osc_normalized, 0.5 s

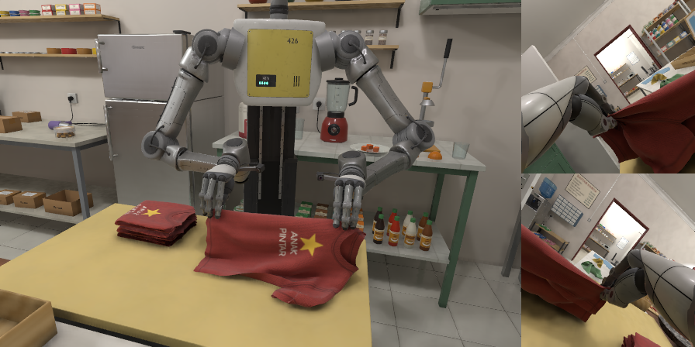R 502 -198 118, 52 -19 -83, 78 -28 56, 0, tips 17 41 135, 26 56 136, 5 55 136, -11 51 132. L 612 94 141, 64 -22 -73, -69 24 -68, 1, tips 17 -39 135, 26 -55 136, 6 -57 137, -11 -53 132. Base. Camera 1266 -140 472, -95 7 -31, 7 100 2

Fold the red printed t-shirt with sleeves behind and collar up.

[-0.003, 0.000, -0.003, -0.014, -0.023, -0.001, 1.00, 0.000, 0.000, 0.000, 0.000, 0.000, 0.000, 0.000, 0.000, 0.000, 0.000, 0.000, 0.000, -0.009, 0.000, -0.005, -0.006, -0.026, 0.000, 1.00, 0.001, 0.002, 0.006, 0.000, 0.000, 0.000, 0.000, 0.000, 0.000, 0.000, 0.000, 0.000, 0.000, 0.000, 0.000]
